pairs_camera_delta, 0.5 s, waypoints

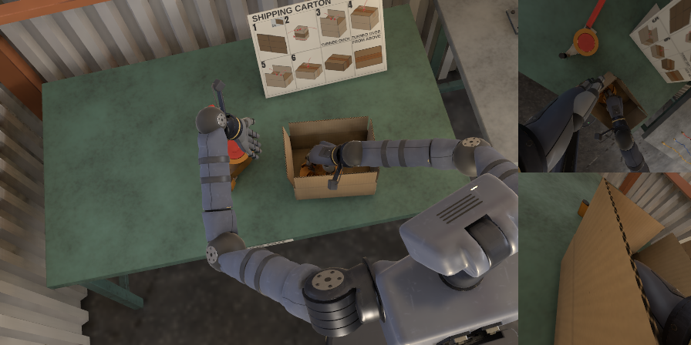R 191 -10 1741, 13 37 92, -86 -42 29, 29, tips 15 24 124, 25 68 126, 6 68 125, -10 41 57, -21 40 52. L 43 -112 1492, 96 0 28, 28 -23 -93, 30, tips 55 -104 74, 27 -144 97, 4 -153 102, -18 -143 100, -40 -123 85. Base. Camera 1674, -12 -37 -92

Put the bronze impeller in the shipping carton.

R: position x=+29 y=-16 z=-5 rotation rx=+0.4 ry=+0.4 rz=+2.4 grip=-15 thumb thumb_x=+2 thumb_y=+27 thumb_z=-9 index index_x=-3 index_y=-15 index_z=-4 middle middle_x=-1 middle_y=-13 middle_z=-5 ring ring_x=-1 ring_y=+1 ring_z=-1 little little_x=+0 little_y=+0 little_z=+0 | L: position x=+1 y=+1 z=-1 rotation rx=+0.1 ry=-0.1 rz=+0.0 grip=+1 thumb thumb_x=-1 thumb_y=+0 thumb_z=+0 index index_x=+0 index_y=+0 index_z=+0 middle middle_x=+1 middle_y=+0 middle_z=+0 ring ring_x=+0 ring_y=-2 ring_z=-4 little little_x=+0 little_y=+1 little_z=+1 | base forward=+0 left=+0 turn_left=+0.0
